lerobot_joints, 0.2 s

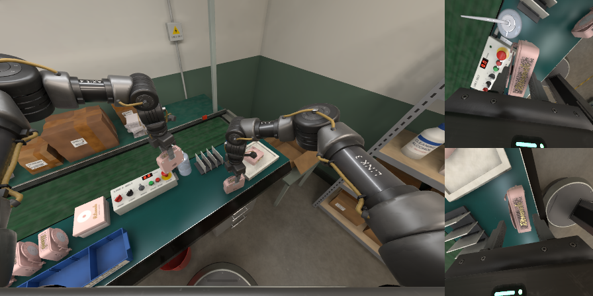R joints 87 3 -113 75 -67 2 47, 546 -57 121, 0 0 -100, -90 -44 0, 56. L joints 106 27 -117 93 -70 14 118, 562 236 265, 0 -1 -100, -61 -79 0, 41. Torso joints 797. Base. Head 0 46. Camera 131 1 744, 70 0 -72, 0 -100 0
{"right_j1.pos": 86.6, "right_j2.pos": 2.8, "right_j3.pos": -113.0, "right_j4.pos": 75.0, "right_j5.pos": -66.8, "right_j6.pos": 2.4, "right_j7.pos": 47.2, "right_grip.pos": 51, "left_j1.pos": 106.5, "left_j2.pos": 27.1, "left_j3.pos": -116.6, "left_j4.pos": 93.3, "left_j5.pos": -70.0, "left_j6.pos": 13.7, "left_j7.pos": 117.9, "left_grip.pos": 37, "t1.pos": 796.6, "forward.pos": 0.0, "left.pos": 0.0, "turn_left.pos": 0.0, "pan.pos": 0.0, "tilt.pos": 45.8}

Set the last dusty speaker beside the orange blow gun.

{"right_j1.pos": 84.8, "right_j2.pos": 2.4, "right_j3.pos": -113.8, "right_j4.pos": 73.4, "right_j5.pos": -65.6, "right_j6.pos": 1.5, "right_j7.pos": 46.2, "right_grip.pos": 51, "left_j1.pos": 106.5, "left_j2.pos": 27.1, "left_j3.pos": -116.6, "left_j4.pos": 93.4, "left_j5.pos": -70.0, "left_j6.pos": 13.7, "left_j7.pos": 117.9, "left_grip.pos": 32, "t1.pos": 796.6, "forward.pos": 0.0, "left.pos": 0.0, "turn_left.pos": 0.0, "pan.pos": -0.1, "tilt.pos": 45.8}
